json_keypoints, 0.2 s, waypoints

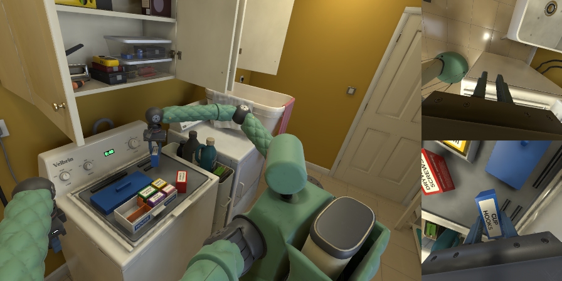R 738 157 153, 0 0 -100, 54 84 0, 37. L 414 656 148, 0 0 -100, 96 28 0, 20. Base. Camera -169 602 785, 64 -60 -48, -64 -76 10
{"right": {"points": [738.7, 157.7, 272.8, 722.9, 133.3, 152.9, 753.9, 181.1, 152.7]}, "left": {"points": [414.7, 656.1, 268.4, 433.7, 662.1, 148.4, 395.0, 650.8, 148.5]}, "base": [0.0, 0.0, 0.000]}

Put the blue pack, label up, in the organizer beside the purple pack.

{"right": {"points": [713.4, 177.0, 286.3, 698.5, 154.0, 166.3, 728.0, 200.2, 166.3]}, "left": {"points": [414.9, 656.7, 268.3, 434.3, 661.9, 148.3, 395.5, 650.6, 148.3]}, "base": [0.0, -0.1, 0.000]}
